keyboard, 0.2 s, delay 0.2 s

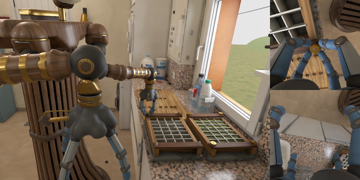R -105 374 411, 0 100 0, 45 0 89, 195, tips 0 -110 179, 109 0 179, 0 109 179, -109 0 179. L 112 585 1124, 0 100 0, -80 0 -60, 37, tips 0 28 179, 27 0 179, 0 -28 179, -27 1 179. Base. Camera 697, 1 35 94, 100 -4 0

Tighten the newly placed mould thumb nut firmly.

L> q21
